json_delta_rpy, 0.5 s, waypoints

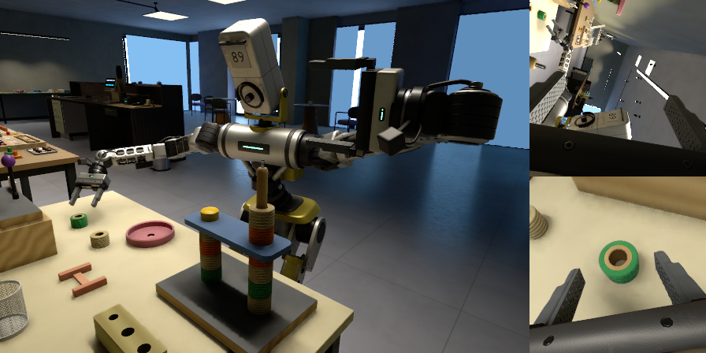R 314 -630 79, 71 30 -64, 39 -92 0, 78. L 479 343 499, -1 -100 2, 14 2 99, 110. Base. Camera 972 534 533, -83 -47 -28, -50 87 2

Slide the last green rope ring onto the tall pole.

{"right": {"position": {"x": 33.4, "y": 15.2, "z": -56.2}, "rotation": {"roll": -0.5, "pitch": 0.3, "yaw": -0.6}}, "left": {"position": {"x": 0.0, "y": -0.1, "z": 0.1}}}
